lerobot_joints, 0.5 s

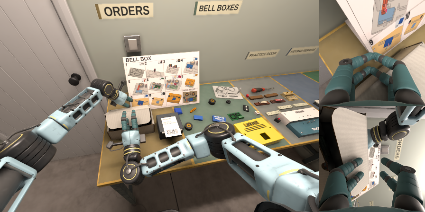R joints 58 8 -106 99 -40 -100 101, 491 53 1031, 99 2 11, -11 0 99, 39, tips 19 -28 131, 19 27 131, -19 27 131, -19 -28 131. L joints 65 18 -64 57 63 -60 86, 679 82 940, 41 -31 -86, -60 -80 0, 0, tips 18 7 127, 19 -3 126, -19 -7 127, -19 2 124. Torso joints 751. Base. Head -10 46. Camera 133 -13 1453, 69 -12 -72, -17 -99 0
{"right_j1.pos": 57.8, "right_j2.pos": 7.6, "right_j3.pos": -105.8, "right_j4.pos": 99.1, "right_j5.pos": -40.3, "right_j6.pos": -100.0, "right_j7.pos": 101.4, "right_grip.pos": 35, "right_thumb_x.pos": 18.9, "right_thumb_y.pos": -27.6, "right_thumb_z.pos": 130.8, "right_index_x.pos": 18.6, "right_index_y.pos": 27.5, "right_index_z.pos": 131.0, "right_middle_x.pos": -18.6, "right_middle_y.pos": 26.9, "right_middle_z.pos": 131.2, "right_ring_x.pos": -18.6, "right_ring_y.pos": -27.7, "right_ring_z.pos": 131.0, "left_j1.pos": 65.3, "left_j2.pos": 18.0, "left_j3.pos": -64.2, "left_j4.pos": 56.9, "left_j5.pos": 63.2, "left_j6.pos": -59.9, "left_j7.pos": 85.6, "left_grip.pos": 0, "left_thumb_x.pos": 18.2, "left_thumb_y.pos": 6.7, "left_thumb_z.pos": 127.1, "left_index_x.pos": 18.6, "left_index_y.pos": -2.7, "left_index_z.pos": 126.1, "left_middle_x.pos": -18.6, "left_middle_y.pos": -7.0, "left_middle_z.pos": 127.1, "left_ring_x.pos": -18.6, "left_ring_y.pos": 1.9, "left_ring_z.pos": 123.9, "t1.pos": 751.4, "forward.pos": 0.0, "left.pos": 0.0, "turn_left.pos": 0.0, "pan.pos": -9.7, "tilt.pos": 45.8}

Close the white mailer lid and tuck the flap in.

{"right_j1.pos": 57.8, "right_j2.pos": 7.6, "right_j3.pos": -105.8, "right_j4.pos": 98.8, "right_j5.pos": -40.4, "right_j6.pos": -100.0, "right_j7.pos": 101.5, "right_grip.pos": 37, "right_thumb_x.pos": 17.9, "right_thumb_y.pos": -29.4, "right_thumb_z.pos": 132.1, "right_index_x.pos": 18.6, "right_index_y.pos": 27.9, "right_index_z.pos": 131.1, "right_middle_x.pos": -18.6, "right_middle_y.pos": 27.1, "right_middle_z.pos": 131.2, "right_ring_x.pos": -18.6, "right_ring_y.pos": -28.7, "right_ring_z.pos": 131.0, "left_j1.pos": 65.0, "left_j2.pos": 18.1, "left_j3.pos": -64.4, "left_j4.pos": 57.2, "left_j5.pos": 62.8, "left_j6.pos": -59.5, "left_j7.pos": 85.9, "left_grip.pos": 5, "left_thumb_x.pos": 18.2, "left_thumb_y.pos": 9.3, "left_thumb_z.pos": 128.2, "left_index_x.pos": 18.6, "left_index_y.pos": -4.2, "left_index_z.pos": 125.8, "left_middle_x.pos": -18.6, "left_middle_y.pos": -5.9, "left_middle_z.pos": 126.4, "left_ring_x.pos": -18.6, "left_ring_y.pos": 7.4, "left_ring_z.pos": 125.6, "t1.pos": 751.2, "forward.pos": 0.0, "left.pos": 0.0, "turn_left.pos": 0.0, "pan.pos": -9.7, "tilt.pos": 45.8}
